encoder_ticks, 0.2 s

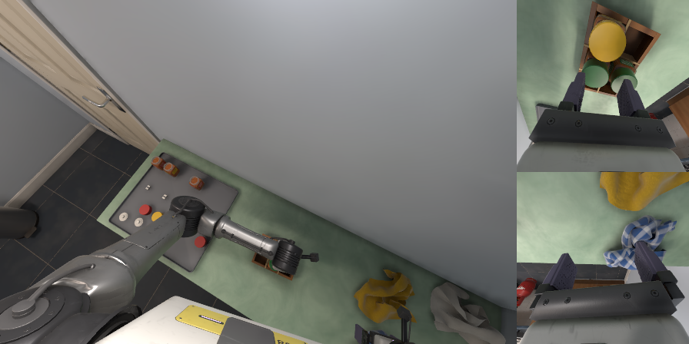R joints -6 91 -82 136 2 -45 88, 50 -400 169, 0 0 -100, 0 -100 0, 94. L joints 32 7 -95 106 31 -94 10, 205 -74 125, 1 0 -100, -100 -2 -1, 53. Torso joints 580. Base. Head 15 69. Camera 214 14 883, 35 9 -93, 26 -97 0
1982,3084,1112,3599,2076,1534,3054,94,2413,2132,966,3252,2402,973,2156,53,580,0,0,2048,2219,2829

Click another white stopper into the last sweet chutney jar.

1982,3082,1112,3597,2076,1533,3054,94,2381,2244,985,3346,2368,970,2243,30,581,0,0,2048,2220,2829
